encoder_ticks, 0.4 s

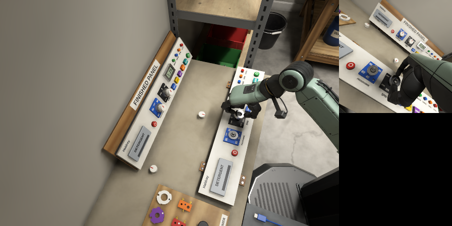R joints 51 -10 121 16 -81 -28, 377 -253 921, -6 2 -100, 93 -35 -6, 17, tips 22 31 129, 23 80 130, 8 54 76, -13 51 67. Torso joints 763. Camera 562 160 1646, 10 -51 -85, -99 -2 -10
2627,1936,3424,2231,1121,1726,17,22,31,129,23,80,130,8,54,76,-13,51,67,763

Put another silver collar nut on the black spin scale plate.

2610,1948,3394,2204,1117,1735,2,23,35,127,24,75,128,8,54,76,-13,51,67,763
